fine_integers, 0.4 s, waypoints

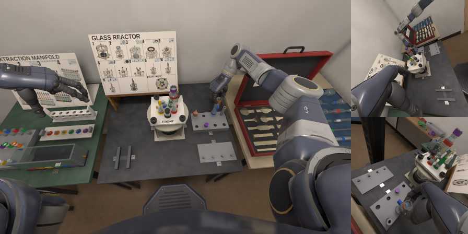R 554 -276 152, -11 -22 -97, -34 93 -17, 20, tips 15 29 124, 24 64 125, 6 63 126, -10 40 63, -21 39 57. L 369 296 404, 0 0 -100, -44 90 0, 96, tips 15 11 123, 24 -105 124, 6 -105 125, -10 -40 66, -22 -39 59. Base. Camera 104 -5 718, 53 -5 -84, -8 -100 0
55359,-27602,15178,4971,-29429,2981,1973,1536,2918,12435,2371,6444,12546,645,6338,12564,-986,4009,6348,-2101,3941,5690,36925,29557,40409,7037,-30615,49,9600,1513,1129,12332,2367,-10508,12444,597,-10510,12546,-974,-3982,6567,-2157,-3925,5930,0,0,0

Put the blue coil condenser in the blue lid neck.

56695,-26162,21295,2614,-29589,2808,373,1640,4410,11945,2263,5595,12252,570,5496,12162,-980,4012,5864,-2082,3999,5354,36895,29542,40424,7035,-30611,63,9600,1471,1132,12340,2361,-10523,12497,639,-10510,12543,-989,-3999,6505,-2115,-3904,5928,2,9,1
